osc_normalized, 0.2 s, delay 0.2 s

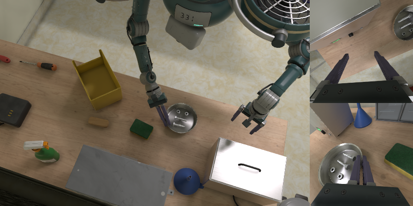R 368 4 33, 57 59 -58, 50 -80 -32, 6. L 325 312 157, 8 -7 -99, -35 -94 4, 80. Camera 800 71 1250, -39 -11 -92, -30 95 1

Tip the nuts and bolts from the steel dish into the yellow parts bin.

[0.000, -0.002, 0.140, 0.000, 0.000, 0.000, 1.00, 0.000, 0.000, 0.000, 0.000, 0.000, 0.000, -1.00]
